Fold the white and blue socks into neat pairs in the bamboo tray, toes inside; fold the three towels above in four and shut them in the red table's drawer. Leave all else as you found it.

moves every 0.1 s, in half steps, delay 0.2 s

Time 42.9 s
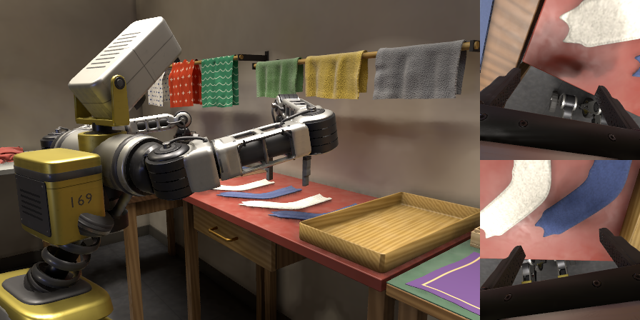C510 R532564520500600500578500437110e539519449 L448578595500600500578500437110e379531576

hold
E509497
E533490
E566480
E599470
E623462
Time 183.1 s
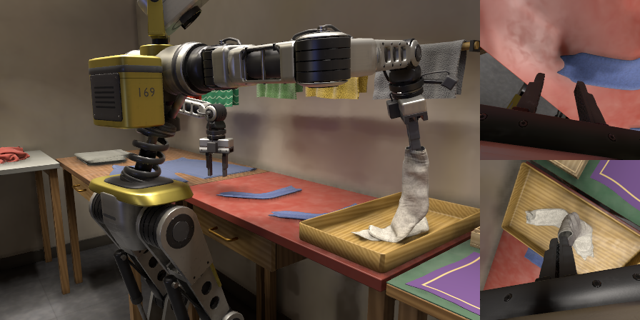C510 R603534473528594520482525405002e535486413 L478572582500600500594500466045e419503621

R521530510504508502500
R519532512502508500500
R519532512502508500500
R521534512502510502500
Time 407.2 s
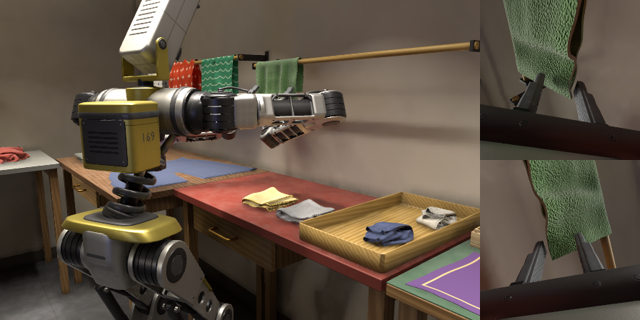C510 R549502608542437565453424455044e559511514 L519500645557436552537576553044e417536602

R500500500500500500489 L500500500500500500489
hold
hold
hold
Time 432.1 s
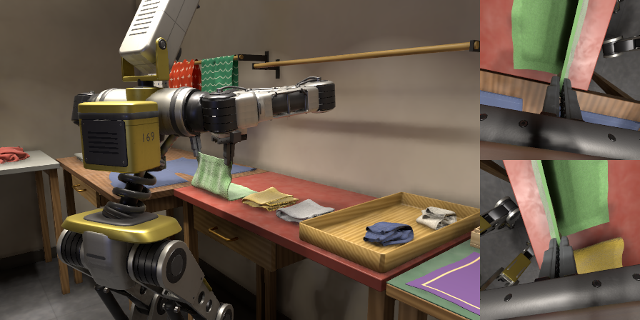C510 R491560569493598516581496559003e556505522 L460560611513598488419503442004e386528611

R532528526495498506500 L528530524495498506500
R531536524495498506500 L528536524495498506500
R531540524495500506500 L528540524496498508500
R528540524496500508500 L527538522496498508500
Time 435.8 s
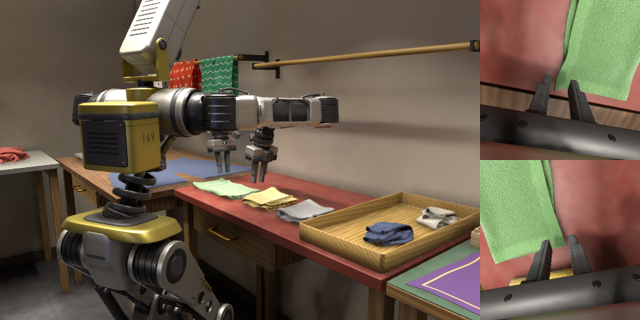C510 R513579588485598510579505561026e557514520 L482579629507598483421495439026e414529606

R506488498501468494500 L497490447501468494503e449516512
R509484498502462493500 L493486435501462492500
R509486498502462493500 L494486436500462493505
R510488497502464493500 L494486436500464493500
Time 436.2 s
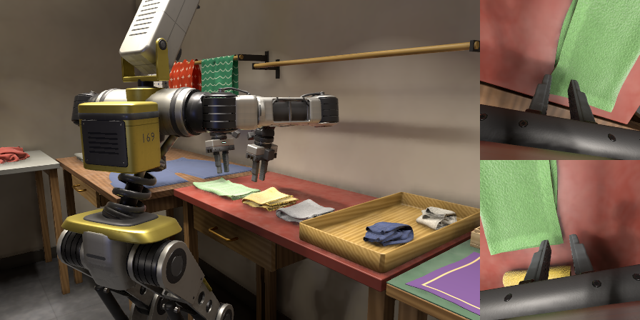C510 R515577587487599509567502575029e557513520 L481577620513598486433498426026e405532608

R508486497502464493504 L496486435500464493507
R509486496501462494500 L494486436500462493500
R509486498501462494500 L495486438500462493500
R510486500502464493500 L495488438500462493500
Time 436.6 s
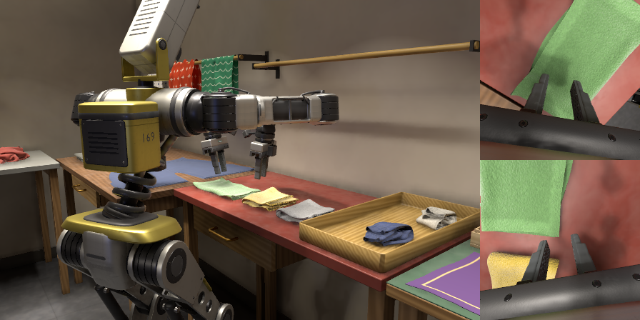C510 R517574587489599507544499590033e557512520 L480574606522597491456502410033e397536608

R507488500502464493500 L497488440500462493500
R501496494502462493500e500492500 L506496445501462494500
R495504494505462496503 L516504455505464496503
R492508493506464498500 L521508459506464498500
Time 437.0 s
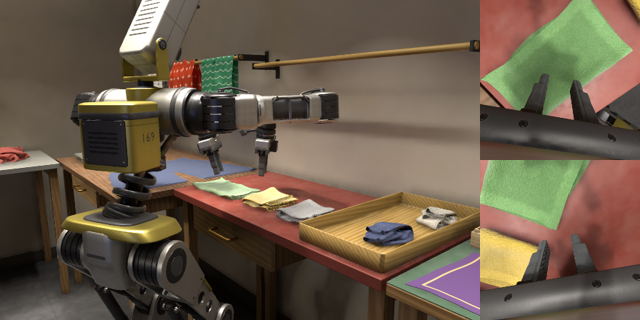C510 R518572587492600506521496598033e557511520 L479572595528596498480504402033e395538607

R492508493504464499500 L523508457505462496500
R490506493504464499500 L520508457505462496500
R490508493506464498500 L520508457505464496500
R490508493506462498500 L520508457506464498500
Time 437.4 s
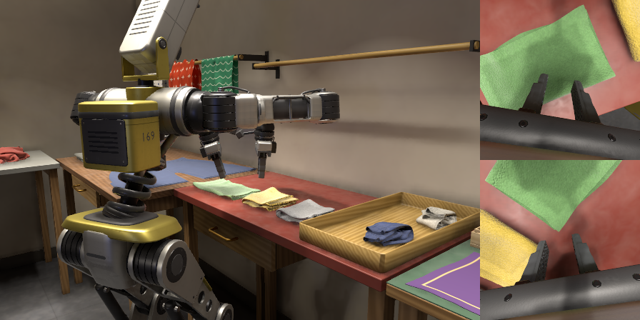C510 R516574585492599507490492599036e557511519 L484574585529595511511509401036e404542604

R490508493505462496500 L520508457506462498500
R491508494505464496500e500496497 L518508458505462496500e554502479
R490508493506464498503 L518508458505464496503e555484486
R490506493506464498500 L520506460505464496500e558476483
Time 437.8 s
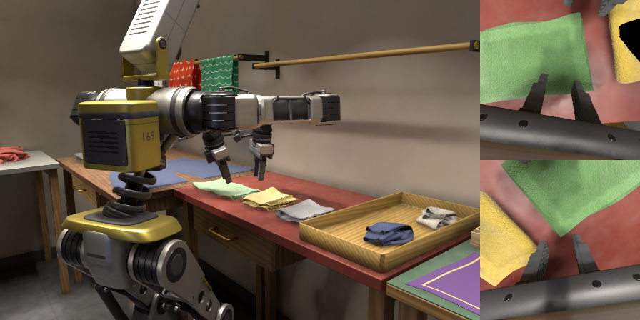C510 R514576583492599509463489592036e558512519 L488576575526594523537512408036e415544599

R492508493504466499500 L518506461505466496500e554482479
R495506496503478500500 L511504474503478498500e535488486
L503502490500492500500
hold
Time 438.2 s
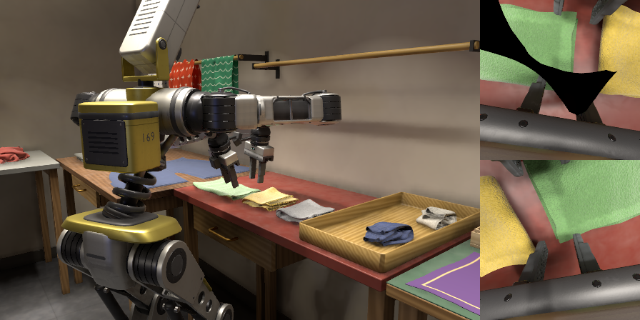C510 R512577582490599510443486581039e558512518 L492577568522592532557514419039e425541596

hold
hold
hold
R497514502503498500500 L503514500502496503500e507490500
R494530505505494504500 L504528502506494505500e516482498
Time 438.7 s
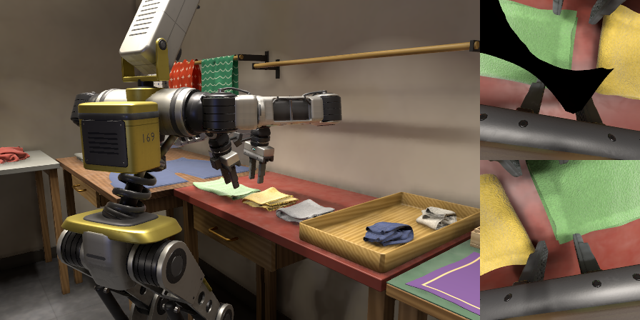C510 R512577582490599510442486580039e558512518 L492577568522592531558514419039e426540596

R492538503508492507500 L506534501508494507500e518490494
R494536502508494507500 L504532502506494505500
R496526501505496504500 L503524500504496502500
R498520501 L500518500
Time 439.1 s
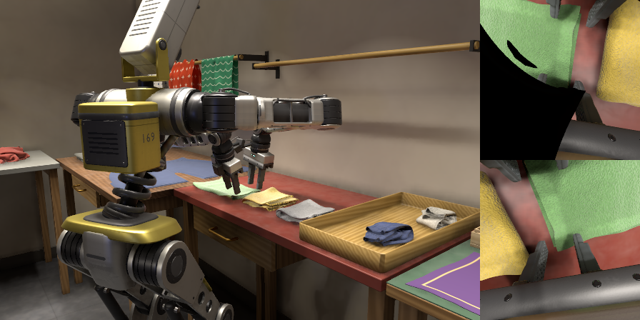C510 R511583583487598514440481577039e558515517 L493583568517592536560520423039e428538595

R501516502 L500516500
R500516500500500500494 L498516501500500500494
R498510501 L497510502
R496504505500500500494 L496506505500500500492
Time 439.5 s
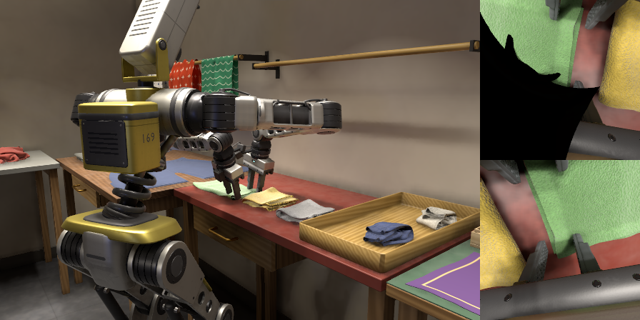C510 R511588583485598515439479576032e558518517 L493587568516591538561521424034e429540594

R495504506 L495504506
R495502506500500500493 L495502506500500500493
R493504508 L493504508
R495504506500500500493 L495504506500500500494
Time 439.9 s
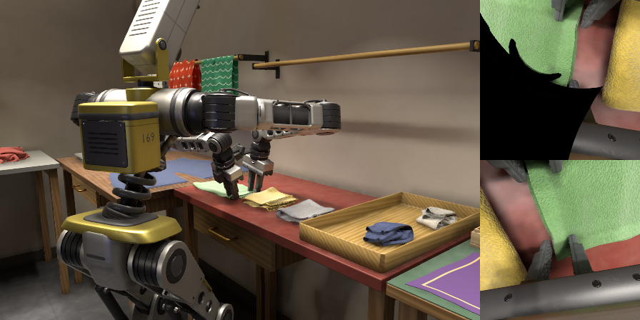C510 R510588584485598515439479576020e558518518 L492588569516591538561521424019e427541594

R496502508 L495504506
R498504507500500500495 L495504506498500501494
R496502508 L495502506
R496504505499500498497 L494502505498500501497
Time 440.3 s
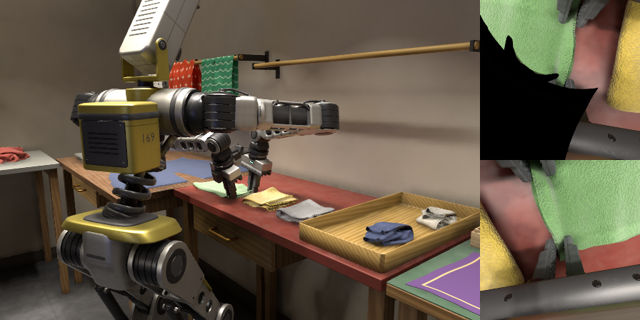C510 R509588585485598515439479576009e557519519 L491587571517591538561521424009e426540595

R498504504
R501506502500500500503
L500504500
hold
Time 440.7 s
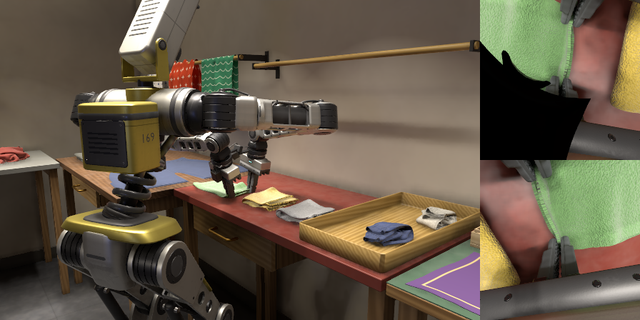C510 R508588586485598515439479576007e556519520 L490587571516591538561520423006e425540596

R500500500500500500500 L500500500500500500500
L500500500500500500505
hold
L500502500500500500497
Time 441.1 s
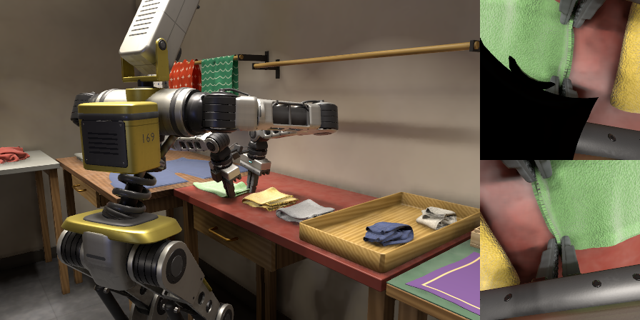C510 R508588586485598515439478576007e557519520 L490587571516591538561521424011e425540596

hold
R501502502500500500495 L500502500500500500494
hold
hold
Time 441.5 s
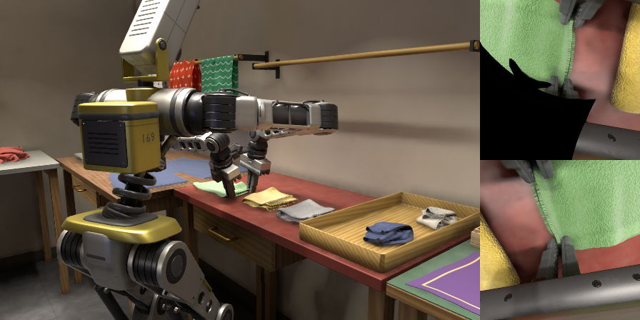C510 R508588586485598515439478576006e557519520 L490587571517591538561521424006e425540596

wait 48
R502494499 L500494500498500501500
R503484500 L498484501
R503476500499502498500 L497476502498500501490
R501472502 L497476502e502478509
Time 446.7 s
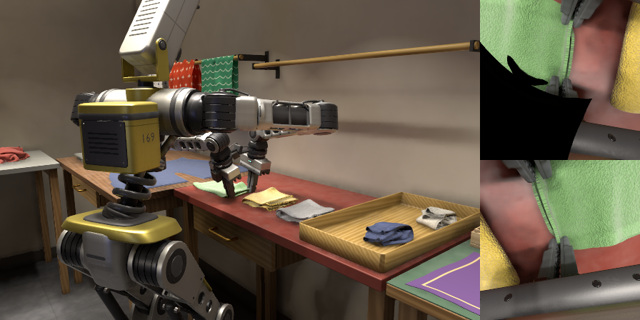C510 R508587586485598515439479576004e557518520 L490586571516591538561521424006e425540596

R498468507499500498500 L495472506e499464516
R494464512498500497500 L491466512497500500500e492466519
R489462516 L488464514496500498500e484466522
R489464516498500497500 L488464514495500496500e484458522
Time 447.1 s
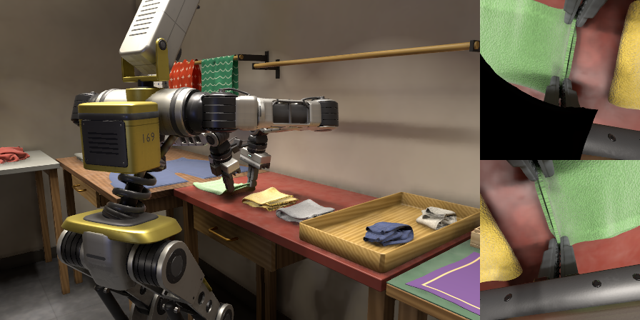C510 R508581587486598514439480577004e556515522 L490580573516591537561520423005e425534599

R488466517498500497500 L487466515495500496500e480458523
R486470521495500496500 L485468519495500496500e473476521
R483472523495500496500 L481472522495500496500e468490517
R483472523496500495500 L483472523495500496500e469488516
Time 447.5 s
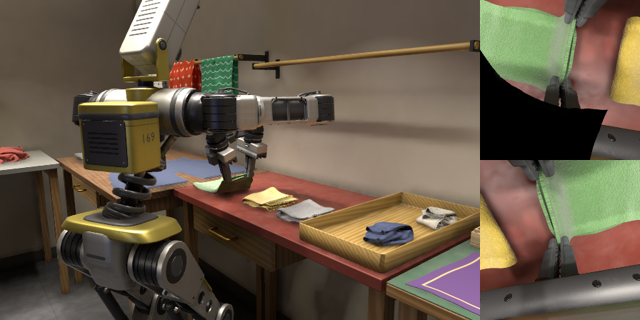C510 R505573590488599512438483577004e553511527 L487573576519592534561516423005e420527604

R484472522496500495500 L483472521495500496500
R484472522495500496500 L483472521495500496500
R479476526495500496500 L479476526495500496500
R477482530496500495500 L476484531495500496500
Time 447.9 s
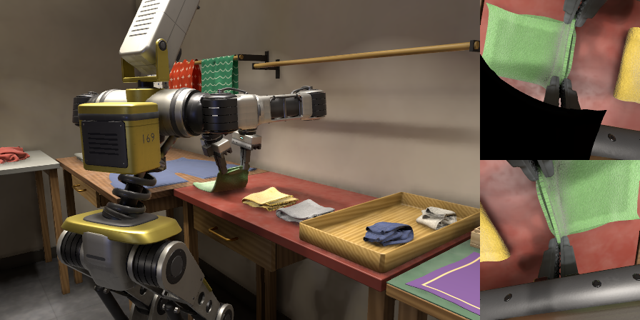C510 R501567595491599508438488578004e549508534 L483567581521593531562512422005e413524607

R476488534496500495500 L474488532495500496500
R476488534496500495500 L474488532495500496500
R474486532496500495500 L474486532495500496500
R474486532495500496500 L474488532495498496500
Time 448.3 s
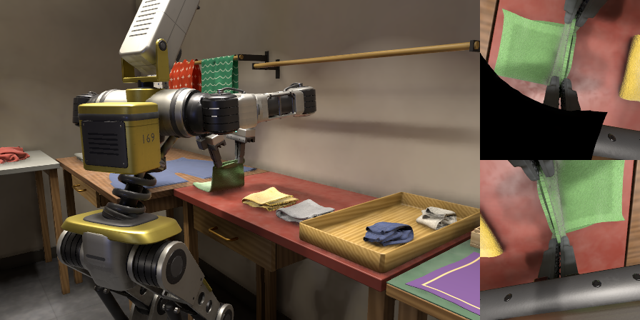C510 R497564601494600505438492578004e544507540 L479564586524593528562508422005e406524610

R483490523 L481492522
R493496510499500498500 L492496509
hold
hold
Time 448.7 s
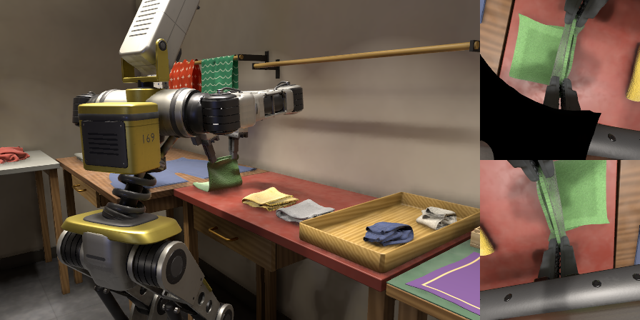C510 R492561607496600501438496578004e536505548 L474561593526593525563504422005e397523611

hold
hold
hold
hold
